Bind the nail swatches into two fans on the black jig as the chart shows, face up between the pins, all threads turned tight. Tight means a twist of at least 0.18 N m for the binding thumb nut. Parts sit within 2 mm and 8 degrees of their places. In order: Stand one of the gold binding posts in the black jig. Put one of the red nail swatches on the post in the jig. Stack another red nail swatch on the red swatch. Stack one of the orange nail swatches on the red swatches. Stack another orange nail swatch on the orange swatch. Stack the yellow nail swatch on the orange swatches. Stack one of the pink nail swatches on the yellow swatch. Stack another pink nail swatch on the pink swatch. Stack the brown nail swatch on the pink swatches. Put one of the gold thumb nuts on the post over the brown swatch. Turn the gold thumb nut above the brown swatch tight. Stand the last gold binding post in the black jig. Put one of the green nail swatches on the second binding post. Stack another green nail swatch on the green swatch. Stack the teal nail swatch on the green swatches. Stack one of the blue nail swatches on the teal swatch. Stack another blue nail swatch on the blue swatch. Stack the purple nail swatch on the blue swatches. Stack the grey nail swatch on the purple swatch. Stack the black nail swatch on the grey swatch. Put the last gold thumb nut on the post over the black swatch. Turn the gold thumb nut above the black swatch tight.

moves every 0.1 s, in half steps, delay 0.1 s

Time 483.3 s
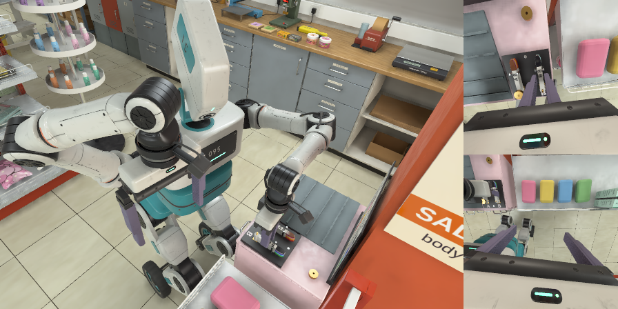C542 R473619333500600500428500431128e409587352 L534686364500600500440500420021e573626427

L504472496
L521472487496500496500e494478504
L540478474493500492514
L561488460491500489500
L575500451493500488500
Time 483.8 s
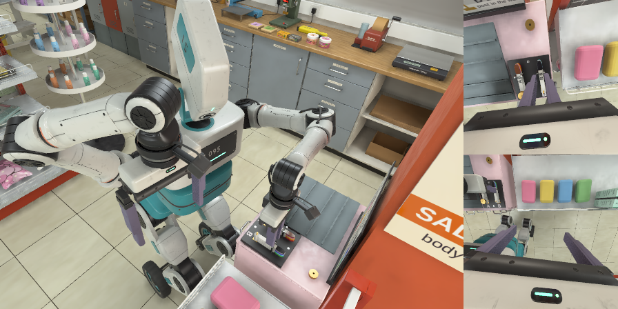C542 R473619333500600500428500431128e409587352 L539680361503600497440500420021e572622428

L579504447493500488500
L579506447491500489500
L577512451491500489500
L569520456491500487500
L544530471493500490500
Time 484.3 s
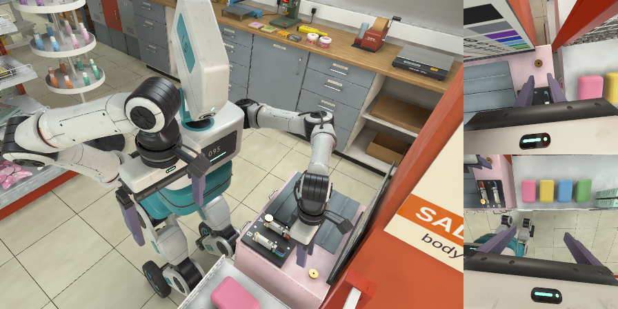C542 R473619333500600500428500431128e409587352 L560681347513599490440500420035e571625425

L517538487493500492500
L504532496
L500520498
L500510500
hold
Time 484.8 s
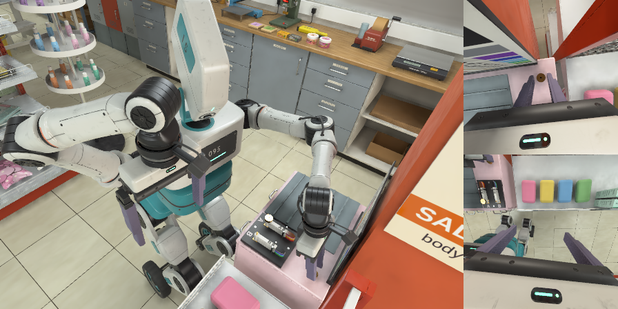C542 R473619333500600500428500431128e409587352 L566689343519597485440500420035e572628425

hold
hold
L500510500
L500520500
L500518500
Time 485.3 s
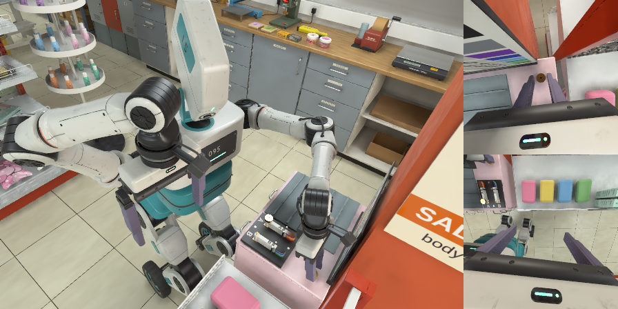C542 R473619333500600500428500431128e409587352 L566692343519597485440500420035e573630425

L500510498
hold
hold
L500500502500500500466
hold
L500500500
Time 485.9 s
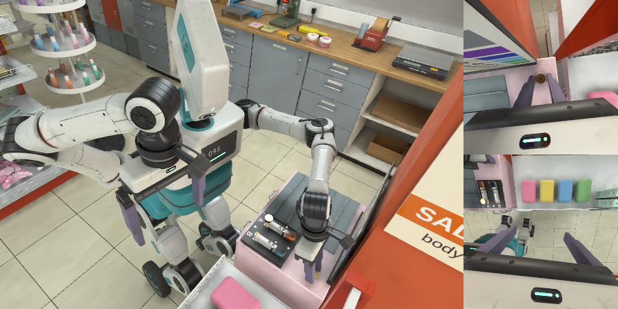C542 R473619333500600500428500431128e409587352 L566693343519597485440500420035e573630425

hold
L500496500
L500478500
L496454502
L481434511
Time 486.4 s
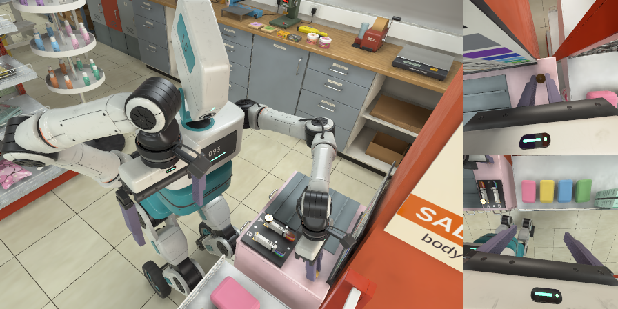C542 R473619333500600500428500431128e409587352 L566690343519597485440500420024e572628425

L464428524
L441454540
L420484555
L410498560e501476516
L410500560e495476512
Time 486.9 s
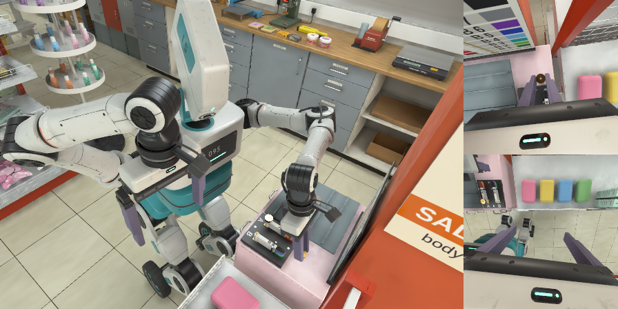C542 R473619333500600500428500431128e409587352 L553678351520597485440500420024e573621429

L410500560
L414502557
L431506546
L450510535
L473512518
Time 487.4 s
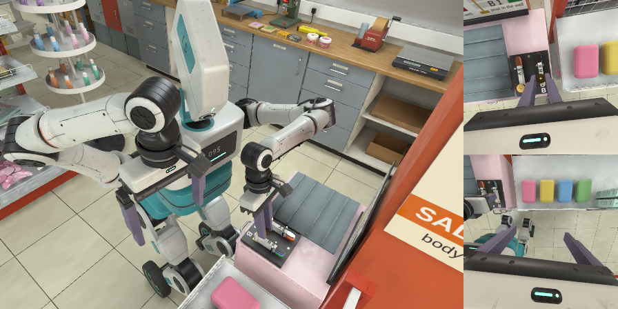C542 R473619333500600500428500431128e410587352 L529678368520597485440500420024e570615430

L490510505
L498506500
hold
hold
hold
L500504498
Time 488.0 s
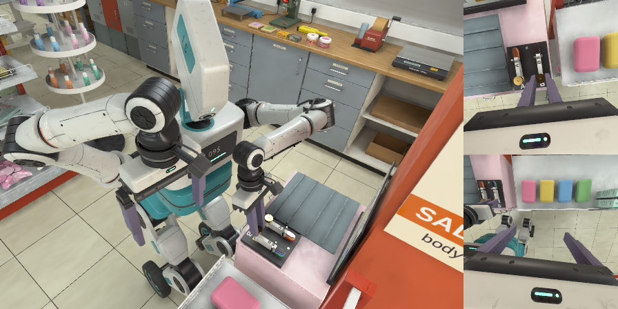C542 R473619333500600500428500431128e410587352 L527680369519597485440500420024e570616429

L502508498
L500512498
L500512500
L500510500
L500508500
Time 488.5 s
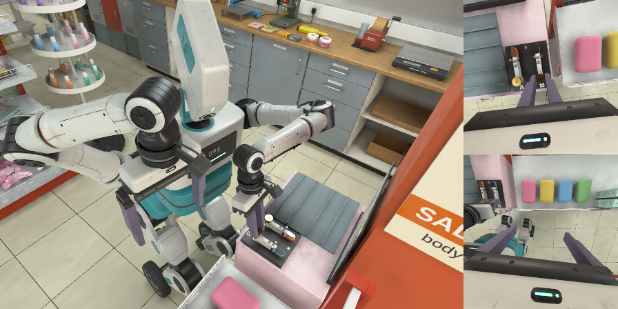C542 R473619333500600500428500431128e410587352 L527683369519597485440500420024e570617429

hold
L500502500
hold
hold
L500502500500500500510
L500502500500500500509
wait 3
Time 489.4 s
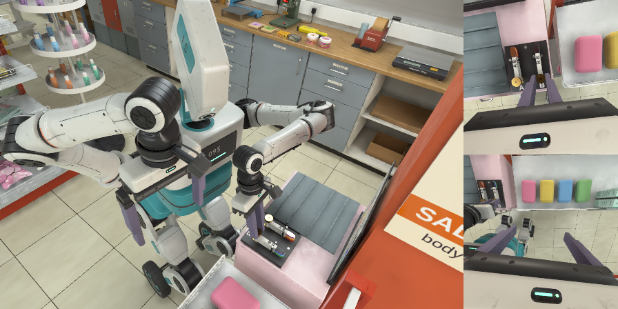C542 R473619333500600500428500431128e410587352 L527683369519597485440500420032e570617429

hold
L500500500506500506500
L500500500513500517500
L500500500517500523500
L500500502518500525500
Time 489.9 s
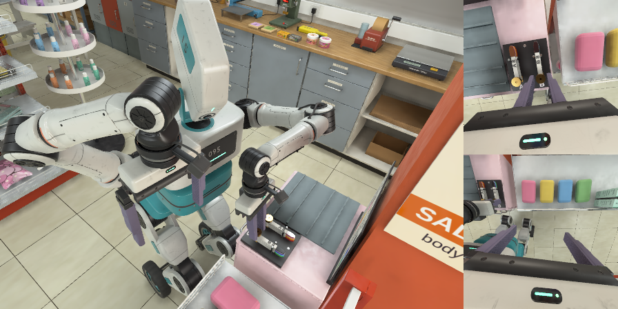C542 R473619333500600500428500431128e410587352 L527684369511599492440500420033e571619429

L500500502513476521500
L500500500505434510500e500490504
L498500500502406502500
L498500500500398498500
L500502500500396498500
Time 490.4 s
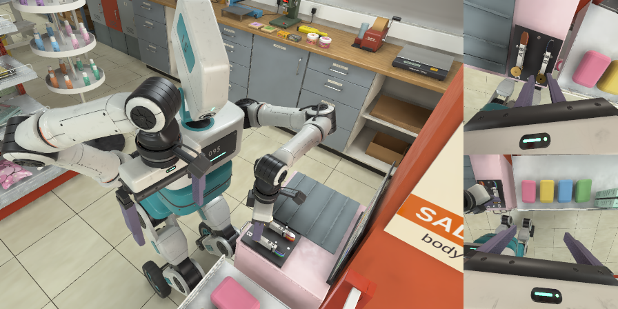C542 R473619333500600500428500431128e409587352 L527684369500600500489500401033e572621429

L502500500500396500500
L500500500500396500500
L500498500498396500500e487470509
L500500500500396500500
L500500500500396500500
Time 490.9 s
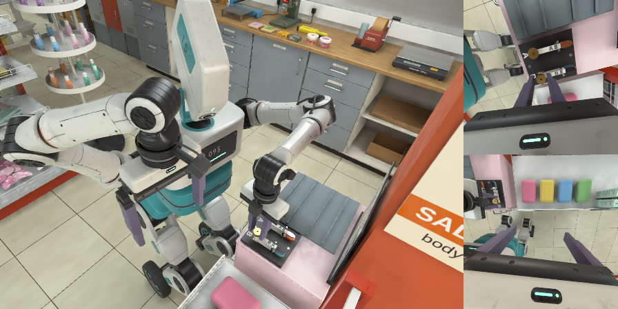C542 R473619333500600500428500431128e410587352 L527684369500600500584500446033e569613431

L500500500500396500500
L500500500500398500500e483468509
L498500500500398500500
L500500500500396500500
L500500500500396500500
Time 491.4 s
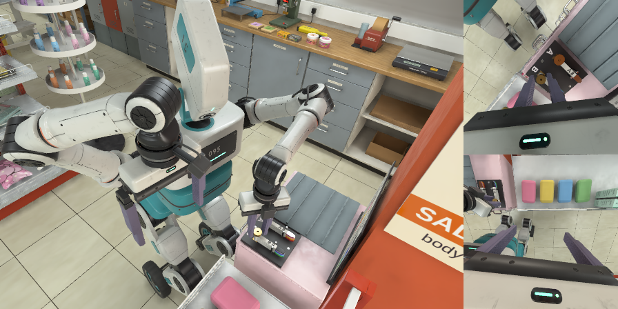C542 R473619333500600500428500431128e409587352 L527684369500600500595500532033e566606433

L500498500500396500500
L500498500500396498500
L500500500500396498500e467466508
L500500500500396500500
L500500502500398500500
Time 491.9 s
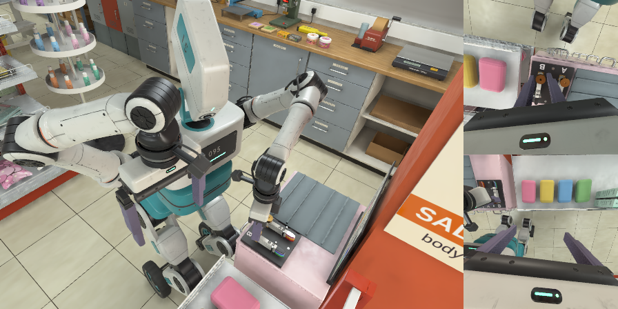C542 R473619333500600500428500431128e409587352 L527684369500600500523500597033e559598435

L500500500500422500500
L500500500500462500500
hold
hold
L500500500500502500467
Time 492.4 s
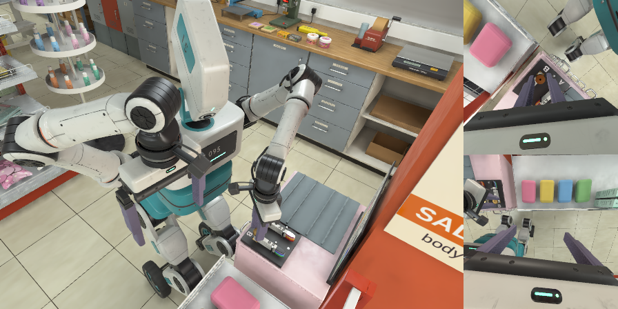C542 R473619333500600500428500431128e409587352 L527684369500600500476500597033e554594436

hold
hold
hold
hold
hold
L500500500500524500500
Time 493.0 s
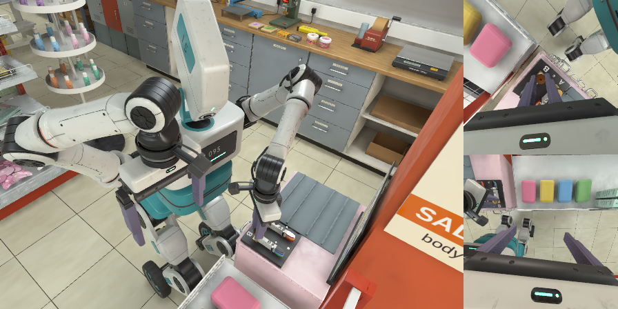C542 R473619333500600500428500431128e409587352 L527684369500600500477500597023e554594436

L500500500500570500500
L500500500500600500500
L500500500500606500500
L500500500500606502500e526528494
L500500500500608502500
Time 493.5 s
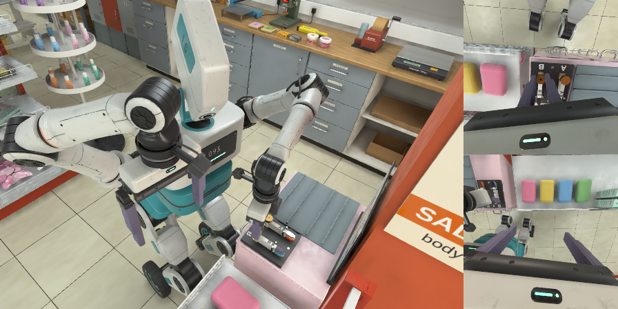C542 R473619333500600500428500431128e409587352 L527684369500600500551500586023e560600434

L500500500500608500500
L500500500500608500500
L500500500500608500500
L500500500500608500500
L500500500500608500500e514526493
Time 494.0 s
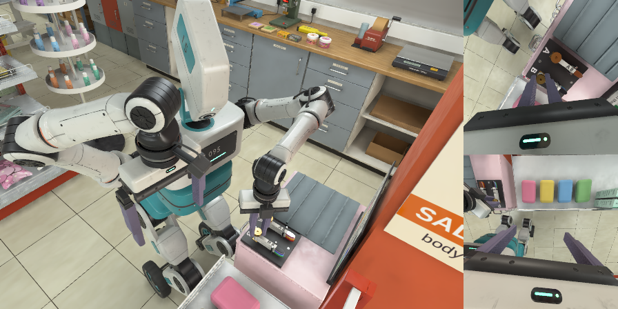C542 R473619333500600500428500431128e409587352 L527684369501600500600499499023e567608432

L500500500500608502500
L498500500500608502500
L498500500500608500500
L498502500500608500500e507522490
L498502500502608500500
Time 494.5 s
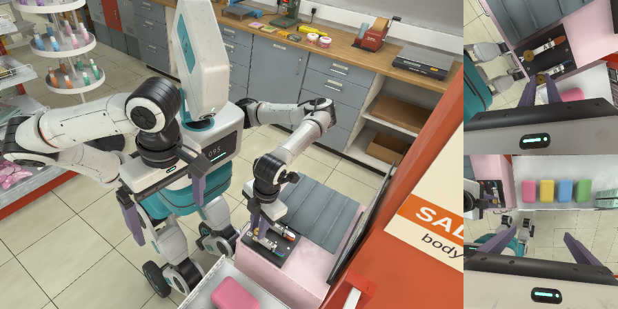C542 R473619333500600500428500431128e409587352 L527684369501600500549499413023e571616430

L498500500502608500500
L498500500500608502500
L500500502500608502500
L498500502500608502500e504518494
L498500502502608500500
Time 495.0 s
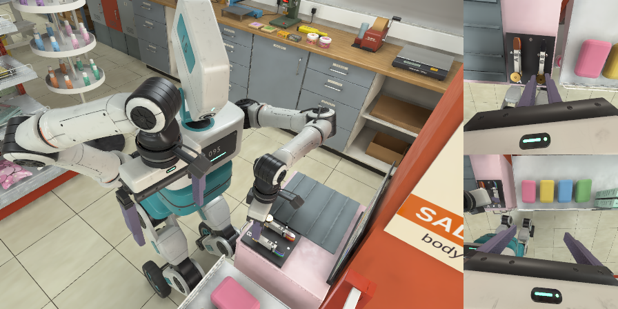C542 R473619333500600500428500431128e409587352 L527684369500600499450499414023e573623428

L498500502502608500500
L500500502502608500500
L500502502500608500500
L500502502500608500500
L500500502502608500500e498510494
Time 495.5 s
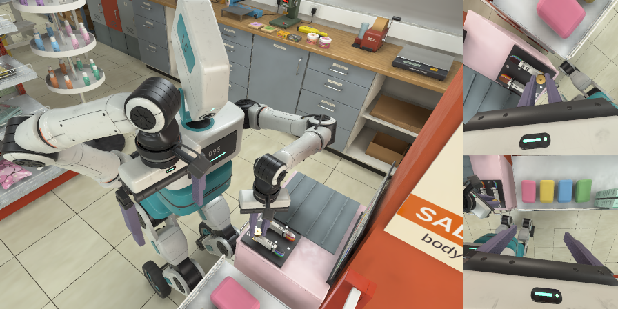C542 R473619333500600500428500431128e409587352 L527684369500600499401500511023e574630427

L500500500502582500500
L500500502502538500500
hold
hold
L500500502500500500510
hold
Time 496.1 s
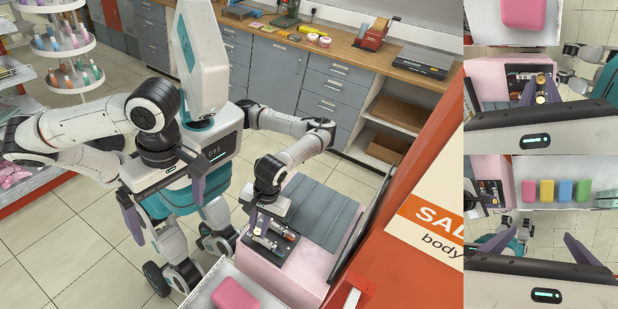C542 R473619333500600500428500431128e409587352 L527684369500600500411500547023e574631426

hold
hold
L500500500
hold
L500500500500492500500
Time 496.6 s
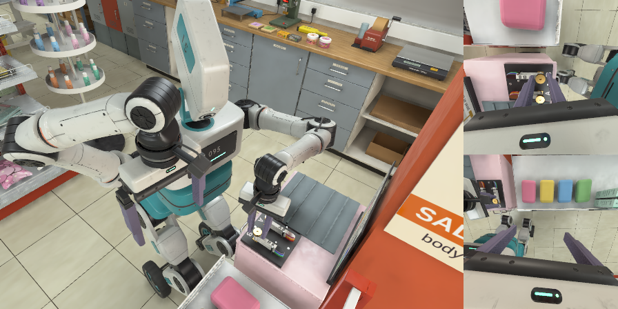C542 R473619333500600500428500431128e409587352 L527684369500600500412500547033e574631426

L500500500500454500500
L500500500500412500500
L500500500500394500500
L500500500500392500500
L500500500500392500500
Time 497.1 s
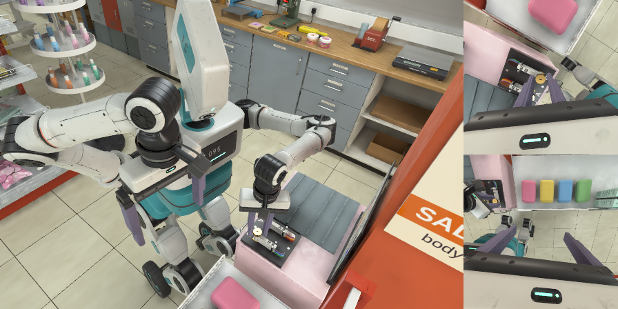C542 R473619333500600500428500431128e409587352 L527684369500600500400500492033e574629427

L500500500500392500500e496476506
L500500500500392500500
L500498500500392500500
L500500498500392502500
L500500500500394502500e494476508
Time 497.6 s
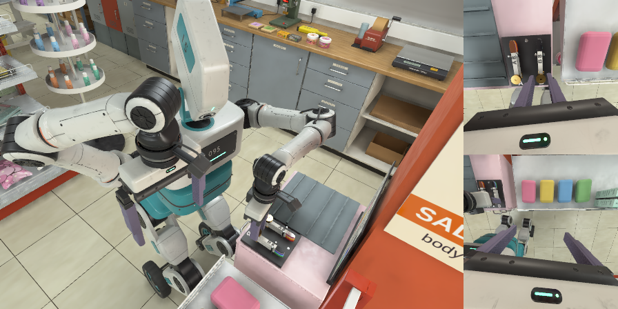C542 R473619333500600500428500431128e409587352 L527684369500600500466500406033e573622428

L500500500500394500500
L500498500500392500500
L500500500500392500500
L500500500500392500500e489472509
L500500500500392500500
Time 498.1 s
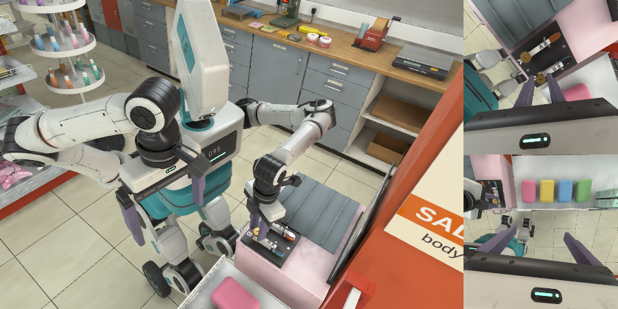C542 R473619333500600500428500431128e409587352 L527684369500600500564500423033e570615430

L500500500500392500500
L500500500500392500500
L500500500500392500500e483468509
L498500500500392500500
L498498500500394500500
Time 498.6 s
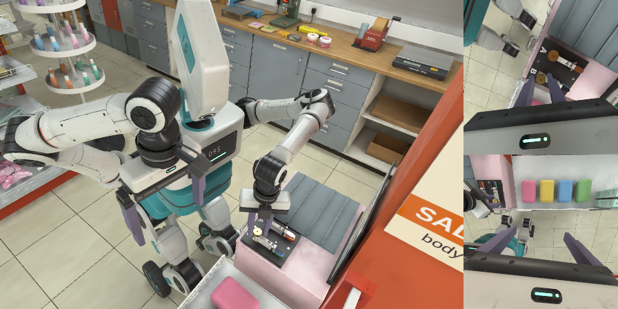C542 R473619333500600500428500431128e410587352 L527684369500600500600500507033e567608432

L500498500500394500500
L502500500500392498500
L500500500500392498500e469466508
L500500500500392500500
L500500500500392500500
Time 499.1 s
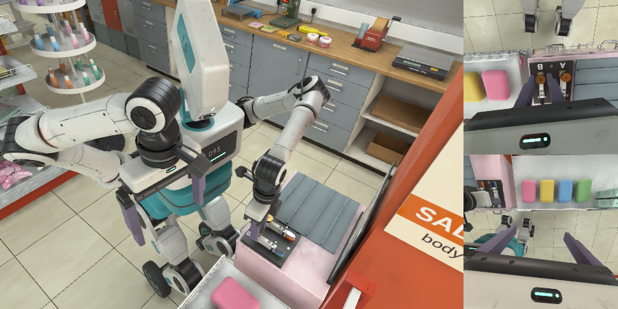C542 R473619333500600500428500431128e409587352 L527684369500600500544500590033e560600434

L500500500500400500500
L500498500500440500500
L500500500500480500500
hold
L500500500500502500467
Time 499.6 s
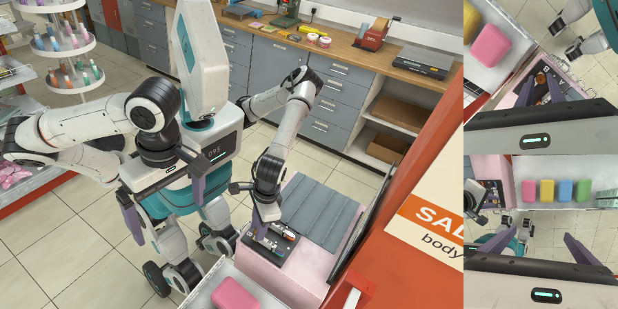C542 R473619333500600500428500431128e409587352 L527684369500600500477500597033e555595436

hold
L500500502500500500500
hold
L500500500500508500500
L500500500500546500500
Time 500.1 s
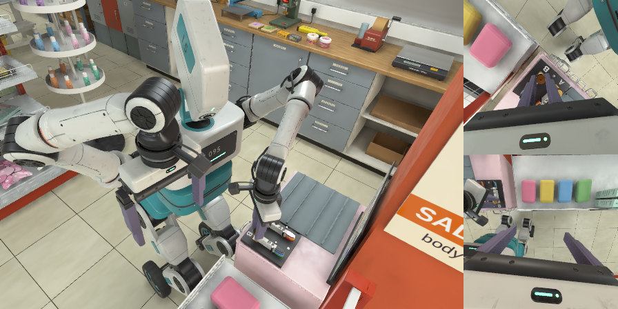C542 R473619333500600500428500431128e409587352 L527684369500600500477500597023e555595436

L500500500500588500500
L500500500500606500500
L500500500500606500500e526528494
L500500500500606500500
L500500500500608500500
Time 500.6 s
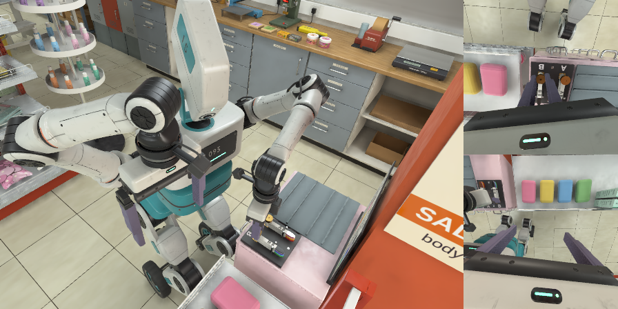C542 R473619333500600500428500431128e409587352 L527684369500600500551500586023e561601434

L500502500500608502500
L500502500500608502500
L500500500500608500500e516526493
L500500500500608500500
L500502500500608500500
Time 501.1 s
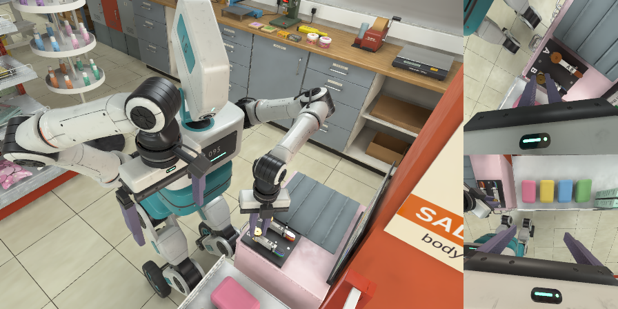C542 R473619333500600500428500431128e410587352 L527684369500600500600500499023e568609432

L500502500500608500500
L498500500502608500500e510524493
L498500500502608500500
L498502500500608502500
L498502500500608502500
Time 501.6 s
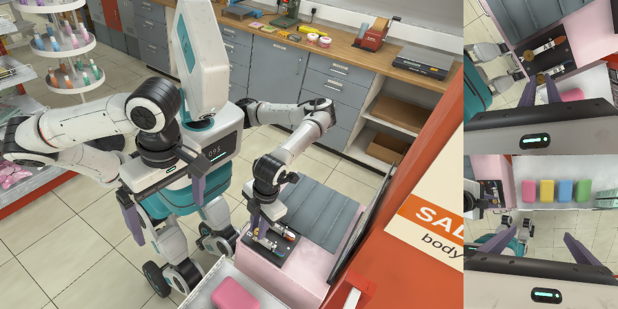C542 R473619333500600500428500431128e409587352 L527684369501600500540499408023e572619430

L498500500502608502500e506520494
L498502500502608500500
L498502502500608500500
L498502502500608502500
L498502502502608502500
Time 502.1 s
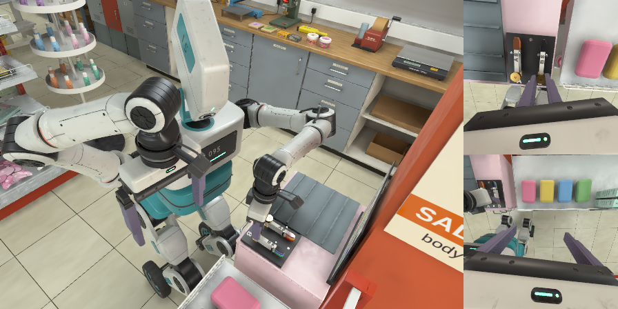C542 R473619333500600500428500431128e409587352 L527684369501600499441500419023e573625428

L498502502502608500500
L498502502500608500500e502514496
L500502502502608500500
L500502502502608500500
L500502502502600500500
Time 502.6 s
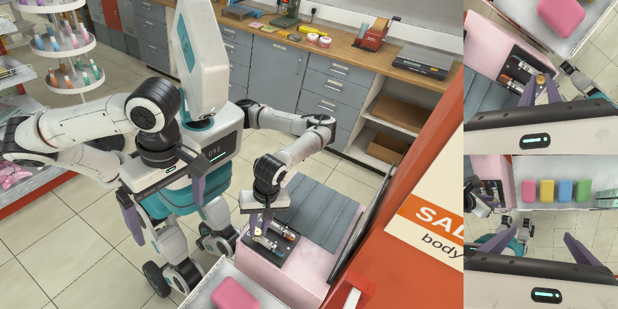C542 R473619333500600500428500431128e409587352 L527684369500600500400500500023e574629427

L500502502500562500500
L500502502500522500500
hold
hold
L500502502502498500510
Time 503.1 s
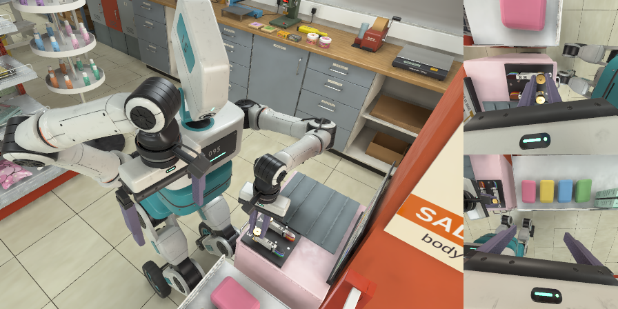C542 R473619333500600500428500431128e409587352 L527684369500600499412500547023e574631426

hold
hold
hold
hold
hold
